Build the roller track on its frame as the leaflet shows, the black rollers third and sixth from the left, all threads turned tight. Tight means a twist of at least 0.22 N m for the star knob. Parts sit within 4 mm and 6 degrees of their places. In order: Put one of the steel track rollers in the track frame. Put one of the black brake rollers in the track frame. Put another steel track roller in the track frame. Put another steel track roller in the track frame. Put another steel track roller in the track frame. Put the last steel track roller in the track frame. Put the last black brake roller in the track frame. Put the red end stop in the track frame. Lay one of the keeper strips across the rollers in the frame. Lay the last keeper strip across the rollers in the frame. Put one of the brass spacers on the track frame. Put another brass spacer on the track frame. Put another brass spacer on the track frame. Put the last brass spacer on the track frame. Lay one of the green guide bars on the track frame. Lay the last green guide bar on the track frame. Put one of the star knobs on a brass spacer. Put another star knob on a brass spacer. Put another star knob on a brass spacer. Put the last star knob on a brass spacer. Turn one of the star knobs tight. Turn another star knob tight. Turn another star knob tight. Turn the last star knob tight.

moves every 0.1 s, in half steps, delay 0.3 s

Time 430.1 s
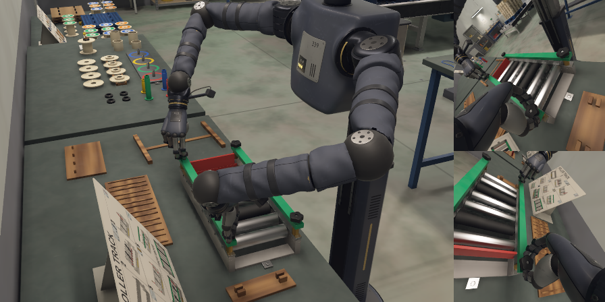C529 R468677573501600500484500401024t508526623i525565625m507566625r490543556l478542551e486592665 L503677473500600501474501403025t519473624i523433625m505433625r490457556l478459551e567605438

R506498502500526503500t521532487i497483494 L503498500499522502500t492469487
R507498501500508500500i496480493m500484493
L503498500500502500500t490469487
Rt521531487
hold
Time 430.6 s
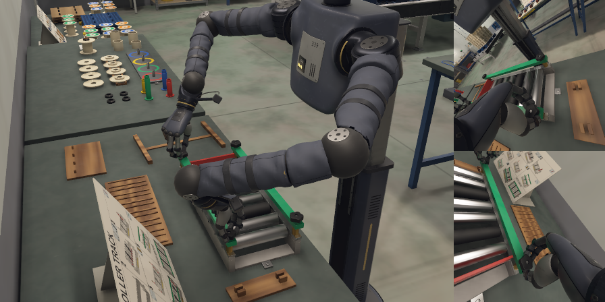C529 R467677573500600500448500415023t508527623i525566625m505564625r490543556l478542551e490601669 L503677473500600500440500420025t521473624i524433625m505434625r490457556l478459551e558606442

R510498498502510501500 L503498500500512500500
R513496498502526501500 L504496501499526502500t489469487i498517494e481492507
R515496498500540500500 L504496501499540502500
R518496495500548500500t520531487i496478492 L504496501500550500500t488469487i498517495
R521496492500548500500 L504496501500552500500
